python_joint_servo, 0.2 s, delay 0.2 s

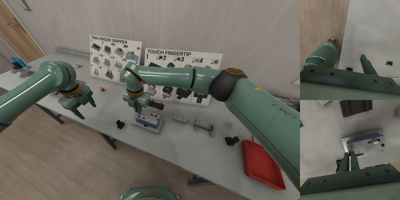R joints 94 1 -92 80 -128 105 69, 476 59 87, 0 0 -100, -38 -92 0, 7. L joints 62 55 -48 112 123 -134 -16, 463 301 102, 0 0 -100, 92 -38 0, 66. Torso joints 270. Base. Head 0 48. Camera 173 0 503, 67 0 -75, 0 -100 0
right.servo_j([1.648, 0.019, -1.611, 1.403, -2.239, 1.826, 1.206])
right.gripper.move(0.007)
left.servo_j([1.076, 0.960, -0.832, 1.957, 2.142, -2.338, -0.282])
left.gripper.move(0.066)
torso.move(0.270)
base.move(0.000, 0.000, 0.000)
head.move(-0.001, 0.840)

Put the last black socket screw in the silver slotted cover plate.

right.servo_j([1.630, 0.020, -1.619, 1.397, -2.248, 1.810, 1.211])
right.gripper.move(0.000)
head.move(0.000, 0.841)
